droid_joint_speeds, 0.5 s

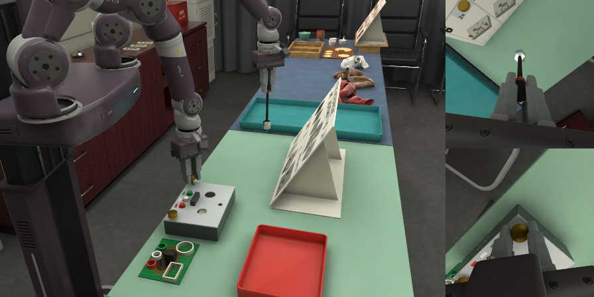R joints -44 30 63 73 -1 14 -93, 301 38 873, -1 -1 -100, 67 74 -1, 23. L joints 21 38 24 75 0 44 95, 497 358 1037, 0 0 -100, -89 -45 0, 13. Torso joints 838. Base. Camera 558 -917 1451, -15 88 -45, 99 15 -3

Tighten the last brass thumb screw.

[0.40, -0.01, 0.27, -0.43, 1.15, 0.53, -1.46, 1.00, 0.00, 0.00, 0.00, 0.00, 0.00, 0.01, 0.00, 1.00, -0.003, 0.000, 0.000, 0.000]
